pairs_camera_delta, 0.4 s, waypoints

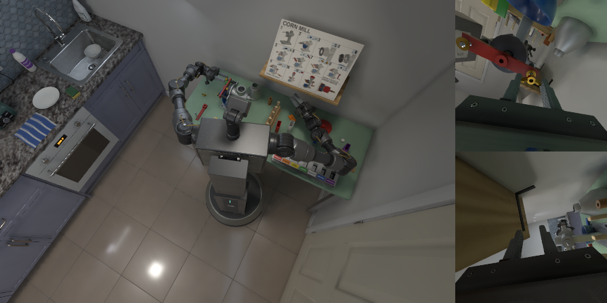R 417 -343 1479, -56 -82 10, -20 25 95, 34. L -19 -509 1639, 88 42 -23, 47 -69 55, 39. Base. Camera 1489, -5 -38 -92

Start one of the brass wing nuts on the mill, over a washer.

R: position x=+0 y=+0 z=+0 | L: position x=+1 y=+0 z=+0 rotation rx=+0.0 ry=+0.0 rz=+0.0 grip=-10 | base forward=+0 left=+0 turn_left=+0.0
